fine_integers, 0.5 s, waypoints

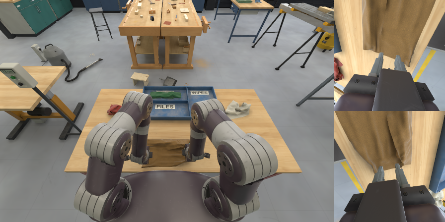R 321 -127 867, 36 4 -93, 93 1 36, 34. L 306 123 867, 35 -4 -94, -94 1 -35, 34. Base. Head 0 52. Camera 17 0 1685, 61 0 -79, 0 -100 0
32113,-12713,86710,20229,20506,4253,3363,30638,12343,86690,-20270,20512,-4079,3413,0,0,0,-4,9086

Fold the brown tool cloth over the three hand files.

28894,-12456,86577,22146,22207,151,3363,26057,12502,86788,-22137,22198,19,3413,3,-1,0,1,9085
